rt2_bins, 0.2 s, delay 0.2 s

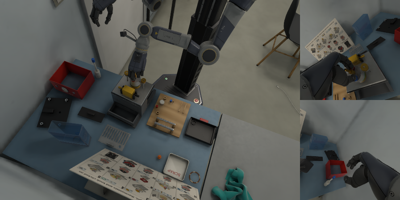R 458 -272 410, 25 -7 -97, 93 -25 26, 29, tips 15 24 124, 24 69 126, 7 69 125, -10 40 66, -21 39 60. L 484 -38 236, 0 -2 -100, -92 -39 1, 20, tips 15 -29 124, 23 -64 125, 7 -65 126, -10 -41 66, -21 -39 59. Base. Camera 898 404 1068, -38 -30 -88, -67 74 4

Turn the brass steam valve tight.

0 128 129 128 128 128 128 177 128 128 128 128 128 128 128 128 128 128 128 128 128 128 128 128 128 128 128 127 129 201 128 128 128 128 128 128 128 128 128 128 128 128 128 128 128 128 128 128
